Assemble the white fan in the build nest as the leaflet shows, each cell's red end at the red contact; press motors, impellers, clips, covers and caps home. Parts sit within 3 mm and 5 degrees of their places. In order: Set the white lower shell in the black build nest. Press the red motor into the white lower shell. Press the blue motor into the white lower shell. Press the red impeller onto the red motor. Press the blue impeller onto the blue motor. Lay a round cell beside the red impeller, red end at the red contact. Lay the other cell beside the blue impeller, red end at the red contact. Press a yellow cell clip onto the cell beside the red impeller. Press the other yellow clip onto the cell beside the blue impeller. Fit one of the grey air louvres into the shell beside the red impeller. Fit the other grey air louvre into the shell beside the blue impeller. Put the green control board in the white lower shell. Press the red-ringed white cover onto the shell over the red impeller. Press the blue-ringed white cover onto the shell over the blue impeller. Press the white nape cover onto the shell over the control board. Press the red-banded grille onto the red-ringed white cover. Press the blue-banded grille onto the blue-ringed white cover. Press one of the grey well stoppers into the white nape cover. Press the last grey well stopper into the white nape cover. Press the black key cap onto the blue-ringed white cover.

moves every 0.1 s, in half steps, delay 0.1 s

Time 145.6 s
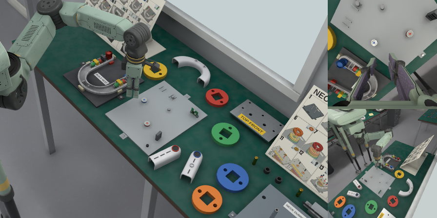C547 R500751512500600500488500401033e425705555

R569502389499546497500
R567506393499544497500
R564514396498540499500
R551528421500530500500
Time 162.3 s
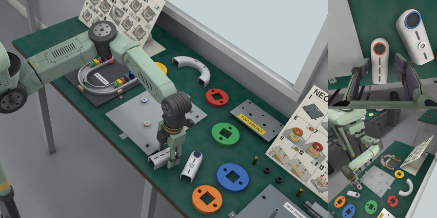C547 R532766450500600500556500417063e473701518

hold
hold
R500500500500500500494
hold
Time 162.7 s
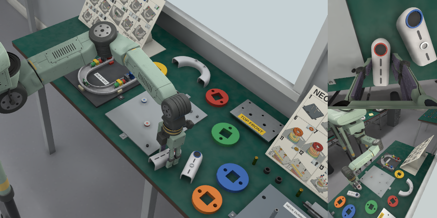C547 R532768450500600500555500417050e473701518

R500500500500500500485
hold
hold
hold
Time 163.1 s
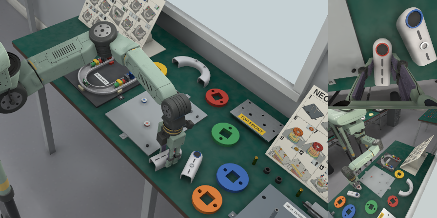C547 R532768450500600500555500417042e473701518

hold
hold
hold
hold
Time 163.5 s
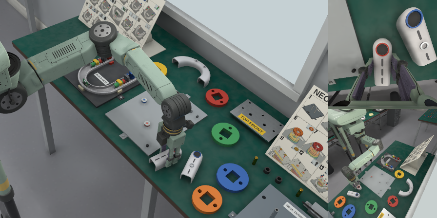C547 R532768450500600500555500417041e473701518

R499476502
R495448507
R483422530500498500500
R467418556
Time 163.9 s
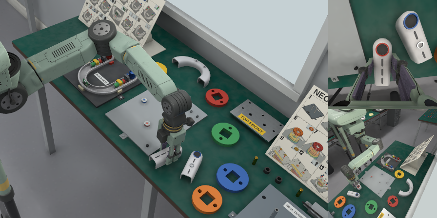C547 R532763451500600500555500417041e472699518

R452436585500496500500
R442462604
R437486613499496502500e411496585
R434496614499496502500e409506579
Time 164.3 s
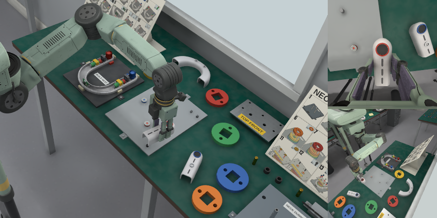C547 R524750464501600500557499418041e458691531

R435502612501496503500e403508573
R434502616501494503500e397508566
R434502614
R434500614502496501500
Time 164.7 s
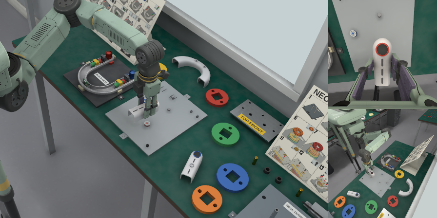C547 R509749491501600500560499420041e438693547

R434500616500494500500
R435500612499494502500
R434502616501494503500
R434500616
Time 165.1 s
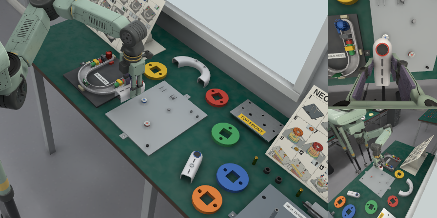C547 R495749514501600499563499422041e415695555

R437500613502496501500e404524512
R436502615500496500500
R438502611500496500500
R435500612502496501500
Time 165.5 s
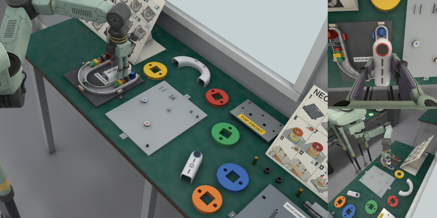C547 R482749539501600499565499424041e394700558

R436502611502496501500
R439508608501496503500
R450518588501496503500
R466524562
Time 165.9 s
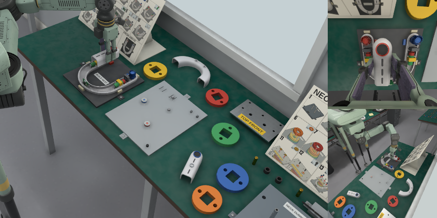C547 R470750559501600500567499426041e379703557

R481520534
R494512511
hold
hold
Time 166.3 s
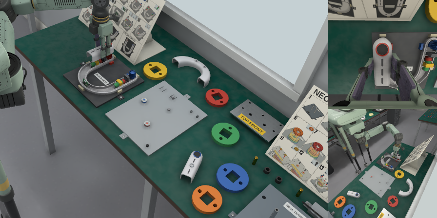C547 R463754571500600500568500427041e375705556

hold
R502514501
R502530501501500498500
R500534500
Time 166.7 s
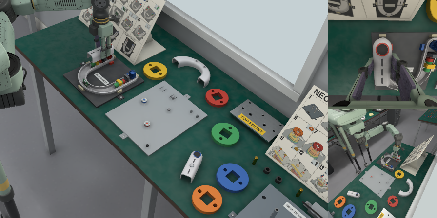C547 R463756571500600500568500427041e375706556

R501526498
R500522500
R500522500
R500524500
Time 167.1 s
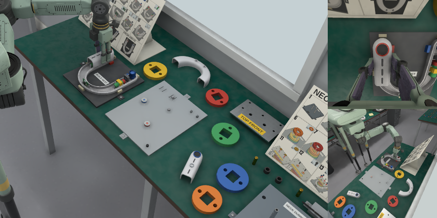C547 R463762570500600500568500427041e374709557

R500528500
R502530501
R500528500
R500518500
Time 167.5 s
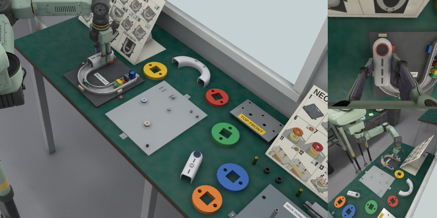C547 R463762570500600500568500427041e375709557

R500508500
R500502500
R500496500
R500494500
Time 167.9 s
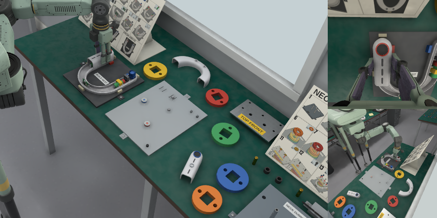C547 R463762570500600500568500427041e374709557

hold
hold
R502498501498500499500
hold
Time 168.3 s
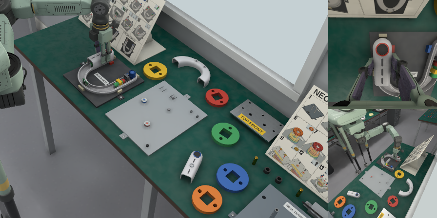C547 R463761570500600501568500427041e374709557

hold
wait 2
R500502500
R500504500500500500510
hold
